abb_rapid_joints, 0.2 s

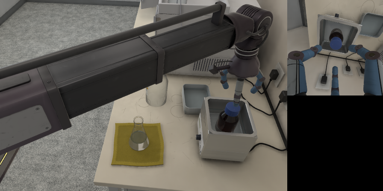R joints -37 175 174 -6 -84 -35, 719 469 285, 15 -1 -99, 30 95 3, 80, tips 0 -47 146, 41 24 146, -42 24 147. Torso joints 948. Camera 466 -85 804, -7 70 -71, 100 10 0
MoveAbsJ [-36.7,175.2,173.8,-5.8,-83.5,-35.0], vmax, fine, tool0;
g_MoveTo 79.7;
Set_thumb [0.0,-47.3,146.2];
Set_index [41.2,24.0,146.3];
Set_middle [-42.1,24.1,146.6];
Set_torso [948.4];

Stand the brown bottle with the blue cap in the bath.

Stop;
